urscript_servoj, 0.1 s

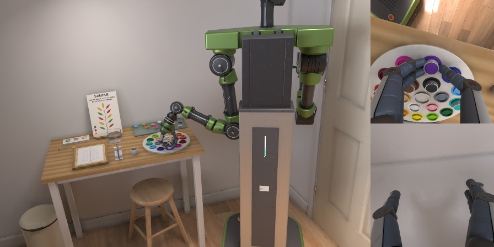R joints 0 15 138 0 -110 0, 618 -222 1156, 99 0 -13, 13 0 99, 126, tips 0 -75 146, 12 74 147, -12 74 147. L joints 86 -14 130 -24 -83 -145, 60 547 834, 0 0 -100, -57 82 0, 25, tips 0 21 145, 12 -21 146, -12 -21 147. Torso joints 576. Base. Camera -1658 30 1746, 89 21 -40, 20 -98 -7
servoj([0.0023, 0.2670, 2.4062, 0.0012, -1.9248, 0.0024]) # right
rq_move(0) # right
set_thumb([0.000, -0.075, 0.146]) # right
set_index([0.012, 0.074, 0.147]) # right
set_middle([-0.012, 0.074, 0.147]) # right
servoj([1.4965, -0.2526, 2.2662, -0.4220, -1.4491, -2.5292]) # left
rq_move(203) # left
set_thumb([0.000, 0.021, 0.145]) # left
set_index([0.012, -0.021, 0.146]) # left
set_middle([-0.012, -0.021, 0.147]) # left
set_torso([0.576])
set_base([0.000, 0.000, 0.0000])

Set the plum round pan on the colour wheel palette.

servoj([1.5078, -0.2383, 2.2810, -0.4013, -1.4846, -2.5488]) # left
rq_move(196) # left
set_thumb([0.000, 0.023, 0.145]) # left
set_index([0.012, -0.023, 0.146]) # left
set_middle([-0.012, -0.023, 0.147]) # left
set_base([0.000, 0.000, -0.0002])
